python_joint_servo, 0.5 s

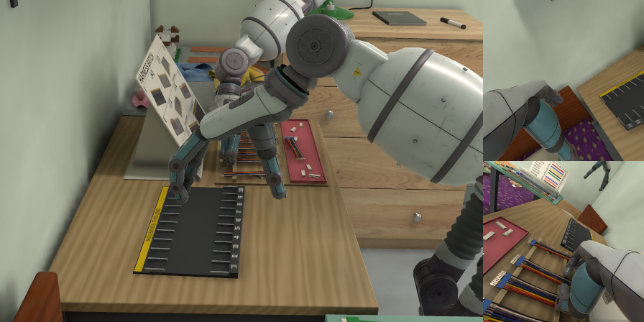R joints 78 54 -101 90 119 -37 -73, 601 -220 14, 0 5 -100, 11 99 5, 7, tips 24 38 133, 26 77 136, 9 54 93. L joints 22 55 -2 120 46 -80 26, 599 421 270, 0 0 -100, -100 0 0, 119, tips 21 14 152, 30 -130 154, 6 -130 154. Torso joints 543. Base. Camera 594 1237 697, -1 -91 -42, -100 0 3
right.servo_j([1.359, 0.938, -1.756, 1.569, 2.073, -0.645, -1.274])
right.gripper.move(0.007)
right.move_thumb(0.024, 0.038, 0.133)
right.move_index(0.026, 0.077, 0.136)
right.move_middle(0.009, 0.054, 0.093)
left.servo_j([0.380, 0.965, -0.027, 2.094, 0.810, -1.399, 0.446])
left.gripper.move(0.119)
left.move_thumb(0.021, 0.014, 0.152)
left.move_index(0.030, -0.130, 0.154)
left.move_middle(0.006, -0.130, 0.154)
torso.move(0.543)
base.move(0.000, 0.000, 0.000)

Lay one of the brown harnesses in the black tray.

right.servo_j([1.351, 0.937, -1.750, 1.563, 2.082, -0.644, -1.289])
right.gripper.move(0.000)
right.move_thumb(0.025, 0.049, 0.128)
right.move_index(0.028, 0.066, 0.130)
right.move_middle(0.009, 0.054, 0.086)
left.servo_j([0.384, 0.965, -0.029, 2.095, 0.810, -1.401, 0.446])
